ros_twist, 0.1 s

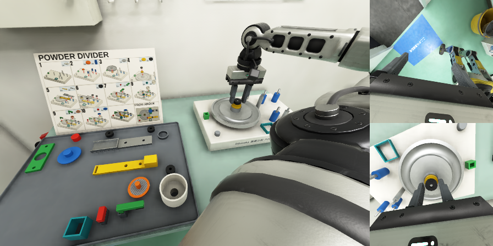R 267 -539 123, 0 0 -100, 67 74 0, 36. L 215 440 197, 0 0 -100, 0 -100 0, 110. Base. Head -47 42. Camera 97 -61 423, 51 -55 -67, -73 -68 0

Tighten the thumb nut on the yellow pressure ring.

right_twist: {linear: {x: 0.000, y: 0.000, z: 0.000}, angular: {x: 0.02, y: -0.01, z: 2.01}}
right_gripper: {position: 0.036}
left_twist: {linear: {x: 0.000, y: 0.000, z: 0.000}, angular: {x: 0.00, y: 0.00, z: 0.00}}
left_gripper: {position: 0.110}
cmd_vel: {linear: {x: 0.000, y: 0.000}, angular: {z: 0.00}}
head: {pan: 0.00, tilt: 0.00}
